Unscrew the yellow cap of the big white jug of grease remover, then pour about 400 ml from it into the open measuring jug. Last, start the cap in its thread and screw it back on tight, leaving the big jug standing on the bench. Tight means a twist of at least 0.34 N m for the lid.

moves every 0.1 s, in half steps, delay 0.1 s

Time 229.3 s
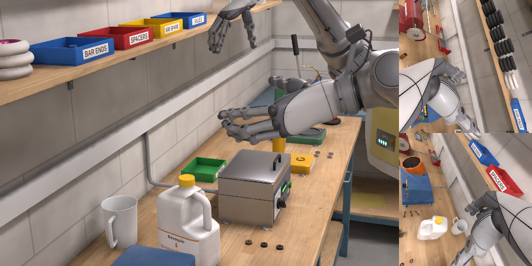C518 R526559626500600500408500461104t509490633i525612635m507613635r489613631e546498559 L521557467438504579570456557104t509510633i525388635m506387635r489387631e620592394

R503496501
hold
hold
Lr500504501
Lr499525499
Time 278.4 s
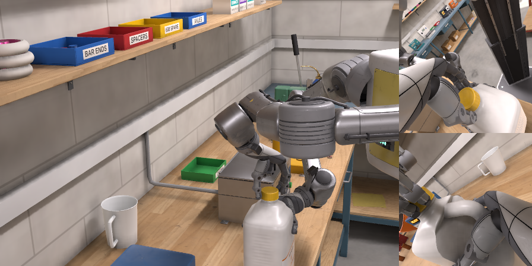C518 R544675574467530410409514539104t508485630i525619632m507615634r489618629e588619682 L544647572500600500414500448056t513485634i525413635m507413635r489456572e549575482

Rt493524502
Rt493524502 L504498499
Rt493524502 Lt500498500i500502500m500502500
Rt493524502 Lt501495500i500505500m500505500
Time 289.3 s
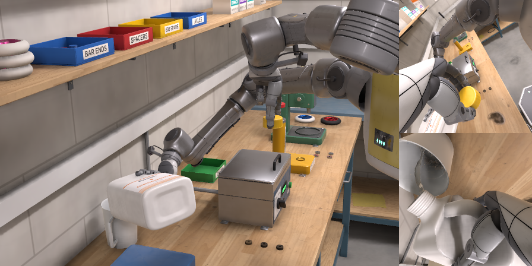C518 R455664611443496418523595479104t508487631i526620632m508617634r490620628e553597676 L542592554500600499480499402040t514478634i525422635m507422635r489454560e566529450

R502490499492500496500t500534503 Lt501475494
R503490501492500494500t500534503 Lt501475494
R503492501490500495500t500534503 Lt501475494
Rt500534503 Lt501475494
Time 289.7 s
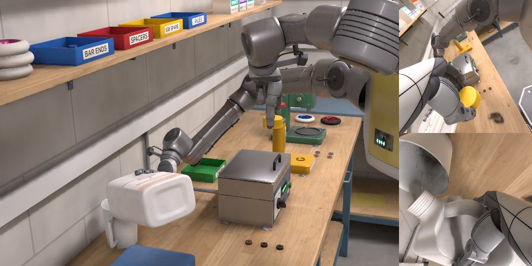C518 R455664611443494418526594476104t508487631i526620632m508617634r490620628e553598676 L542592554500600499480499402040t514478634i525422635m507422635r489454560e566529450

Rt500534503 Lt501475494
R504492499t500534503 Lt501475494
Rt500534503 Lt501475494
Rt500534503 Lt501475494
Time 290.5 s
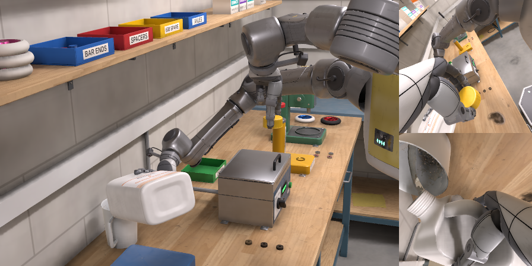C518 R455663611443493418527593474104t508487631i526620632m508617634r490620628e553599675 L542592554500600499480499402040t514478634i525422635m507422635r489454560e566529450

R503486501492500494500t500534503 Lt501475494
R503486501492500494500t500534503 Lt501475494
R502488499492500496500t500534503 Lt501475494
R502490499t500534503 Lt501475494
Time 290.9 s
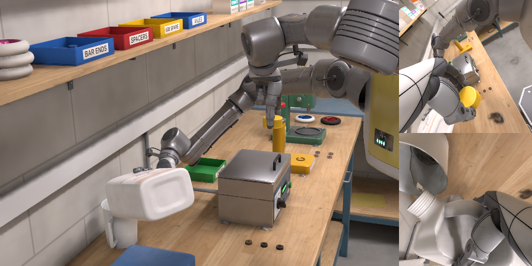C518 R454662612443492418530590470104t508487631i526620632m508617634r490620628e552599675 L542592554500600499480499402040t514478634i525422635m507422635r489454560e566529450

Rt500534503 Lt501475494
Rt500534503 Lt501475494
Rt500534503 Lt501475494
Rt500534503 Lt501475494
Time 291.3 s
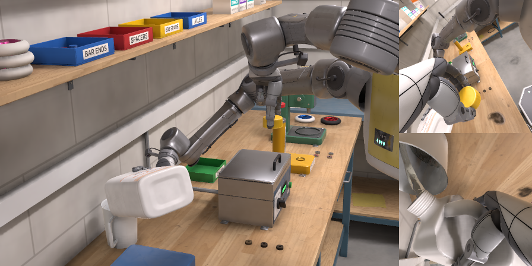C518 R454662612443491418531590468104t508487631i526620632m508617634r490620628e552599675 L542592554500600499480499402040t514478634i525422635m507422635r489454560e566529450

Rt500534503 Lt501475494
Rt500534503 Lt501475494
R504494499497502499500t500534503 Lt501475494
R504492499t500534503 Lt501475494
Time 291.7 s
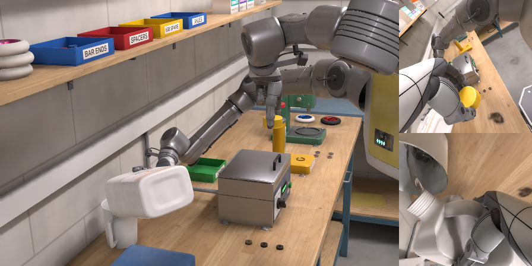C518 R454662612443491418531590468104t508487631i526620632m507617634r490620628e552599675 L542592554500600499480499402040t514478634i525422635m507422635r489454560e566529450

R504492499497500499500t500534503 Lt501475494
R504492499t500534503 Lt501475494
Rt500534503 Lt501475494
R504494499498500501500t500534503 Lt501475494
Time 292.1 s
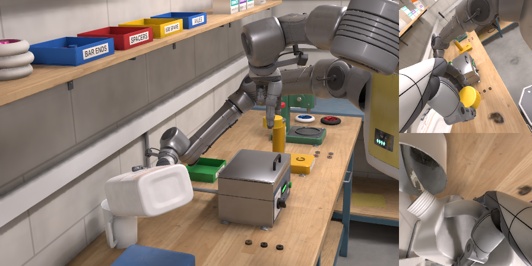C518 R454661612442491419532589467104t508487631i526620632m507617634r490620628e552599675 L542592554500600499480499402040t514478634i525422635m507422635r489454560e566529450

Rt500534503 Lt501475494
Rt500534503 Lt501475494
Rt500534503 Lt501475494
Rt500534503 Lt501475494
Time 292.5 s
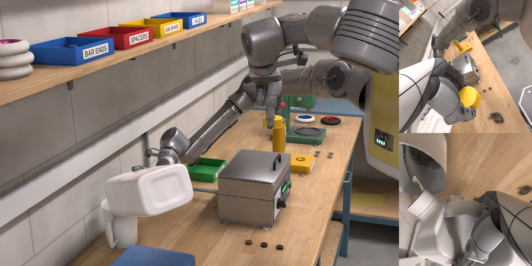C518 R454661612442490419532589467104t508487631i526620632m507617634r490620628e552599675 L542592554500600499480499402040t514478634i525422635m507422635r489454560e566529450

Rt500534503 Lt501475494
Rt500534503 Lt501475494
R504494499t500534503 Lt501475494
Rt500534503 Lt501475494
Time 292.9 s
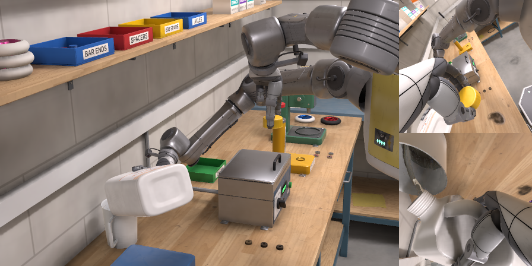C518 R454661612442490419532589467104t508487631i526620632m507617634r490620628e552599675 L542592554500600499480499402040t514478634i525422635m507422635r489454560e566529450

R504492499497500499500t500534503 Lt501475494
Rt500534503 Lt501475494
R505498496504500505500t500534503 Lt501475494
R510508493517500514500t500534503 Lt501475494
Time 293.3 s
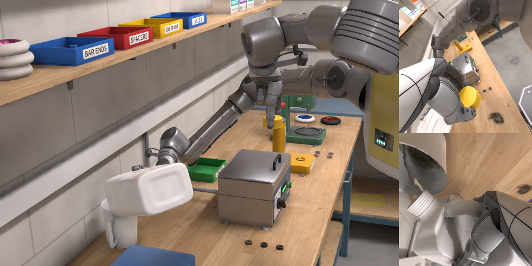C518 R454661612442490419533588466104t508487631i526619632m507617634r490620628e552599675 L542592554500600499480499402040t514478634i525422635m507422635r489454560e566529450

R512508490525500520500t500534503e506486506 Lt501475494
R511496488528500523500t500534503e502478508 Lt501475494
R512490490522500518500t500534503e504482507 Lt501475494
Rt500534503e501494502 Lt501475494
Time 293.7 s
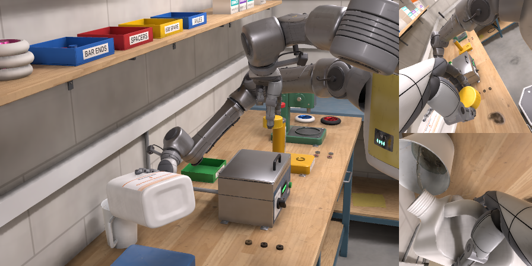C518 R455663611443496418521596481104t508487631i526619632m507617634r490620628e553596676 L542592554501600499480499402040t514478634i525422635m507422635r489454560e566529450

R506494498501500502500t500534503 Lt500475494
Rt500534503 Lt500475494
Rt500534503r499493502 Lt500475494
Rt500534503 Lt500475494
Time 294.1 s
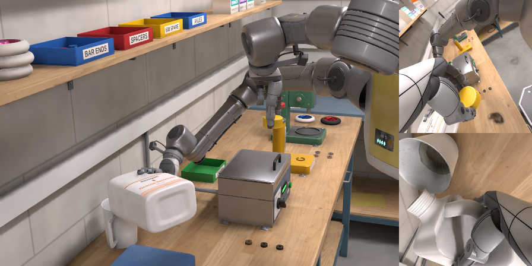C518 R456663610443498418517598486104t508487631i526619632m507617634r490620628e554594677 L542592554500600499480499402040t514478634i525422635m507422635r489454560e566529450

Rt500534503 Lt500475494
Rt500534503 Lt500475494
Rt500534503r499494502 Lt500475494
Rt500534503 Lt500475494
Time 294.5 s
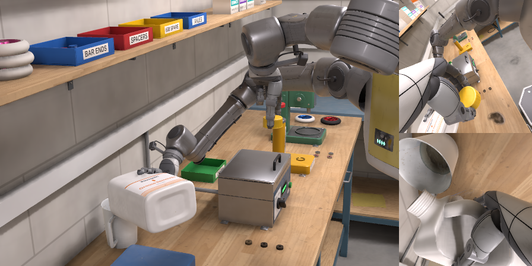C518 R456663610443498418517598486104t508487631i526619632m507617634r490620628e554594677 L542592554500600499480499402040t514478634i525422635m507422635r489454560e566529450

Rt500534503 Lt500475494
Rt500534503 Lt500475494
Rt500534503 Lt500475494
Rt500534503 Lt500475494
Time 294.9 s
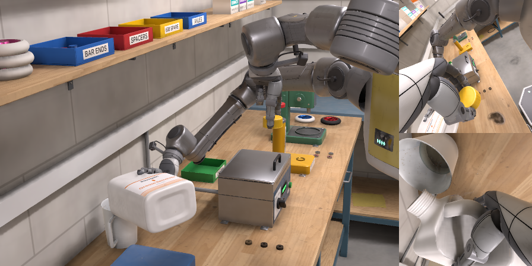C518 R455663610443498418517598486104t508487631i526619632m507617634r490620628e554594677 L542592554500600499480499402040t514478634i525422635m507422635r489454560e566529450

Rt500534503 Lt500475494
Rt500534503 Lt500475494
Rt500534503 Lt500475494
Rt500534503 Lt500475494
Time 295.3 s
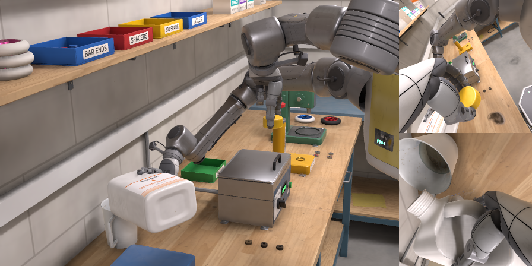C518 R456663610443498418517598486104t508487631i526619632m507617634r490620628e554594677 L542592554500600499480499402040t514478634i525422635m507422635r489454560e566529450

Rt500534503 Lt500475494
Rt500534503 Lt500475494
Rt500534503 Lt500475494
Rt500534503 Lt500475494
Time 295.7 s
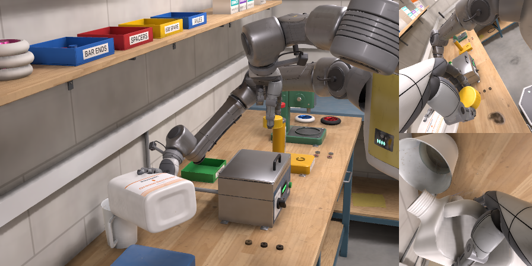C518 R455663610443498418517598486104t508487631i526619632m507617634r490620628e554594677 L542592554500600499480499402040t514478634i525422635m507422635r489454560e566529450

Rt500534503 Lt500475494
Rt500534503 Lt500475494
Rt500534503 Lt500475494
Rt500534503 Lt500475494
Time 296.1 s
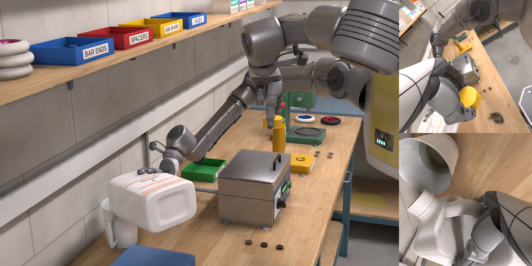C518 R456663610443498418517598486104t508487631i526619632m507617634r490620628e554594677 L542592554500600499480499402040t514478634i525422635m507422635r489454560e566529450

Rt500534503 Lt500475494
Rt500534503 Lt500475494
Rt500534503 Lt500475494
Rt500534503 Lt500475494
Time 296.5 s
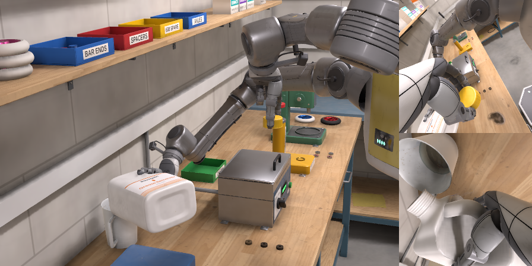C518 R456663610443498418517598486104t508487631i526619632m507617634r490620628e554594677 L542592554500600499480499402040t514478634i525422635m507422635r489454560e566529450

Rt500534503 Lt500475494
Rt500534503 Lt500475494
Rt500534503 Lt500475494
Rt500534503 Lt500475494
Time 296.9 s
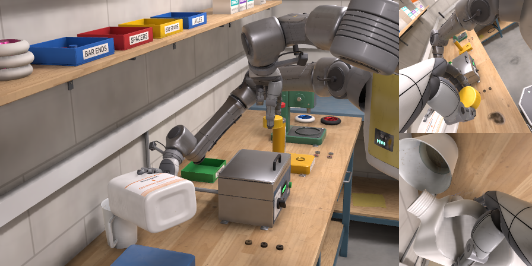C518 R456663610443498418517598486104t508487631i526619632m507617634r490620628e554594677 L542592554500600499480499402040t514478634i525422635m507422635r489454560e566529450

Rt500534503 Lt500475494
R502498499492500494500t500534503 Lt500475494
R499500503481500485500t500534503 Lt500475494
R495494506473500479500t500534503 Lt500475494
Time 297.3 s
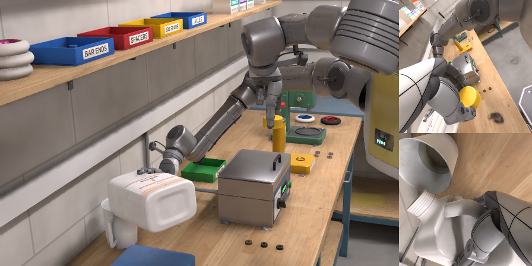C518 R455663611443497418518597484104t508487631i526619632m507617634r490620628e554595677 L542592554500600499480499402040t514478634i525422635m507422635r489454560e566529450

R495482510470500478500t500534503 Lt500475494
R496480508478500484500t500534503 Lt500475494
Rt500534503 Lt500475494
Rt500534503 Lt500475494
